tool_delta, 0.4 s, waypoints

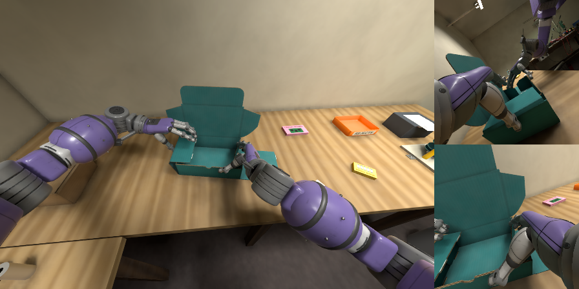R 49 408 330, -60 69 40, 52 -4 85, 96, tips 18 -21 118, 21 115 119, 4 115 120, -12 116 116. L -126 378 367, 61 79 -4, -79 61 5, 93, tips 16 6 125, 21 -100 126, 4 -103 125, -13 -100 122. Base. Head 0 46. Camera 475, 0 72 69, 100 0 0

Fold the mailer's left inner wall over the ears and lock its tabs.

R498500502501500501500t500499500i497497501m500500500r500500500 L496494504500500500455t500469502i500516502m500507501r500501500 B500500500 E500500
